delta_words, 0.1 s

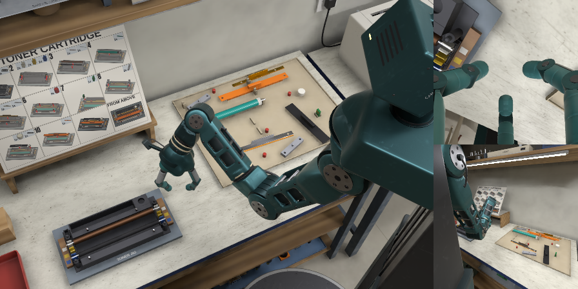R -77 1162 730, 0 100 -1, 83 1 55, 46, tips 0 -31 153, 27 15 152, -27 16 153. Base. Camera 1252, 2 80 60, 100 -3 0

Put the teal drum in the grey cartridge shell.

R right 34 away 53 cw 8 open 1i500500500m500500500 B500500500
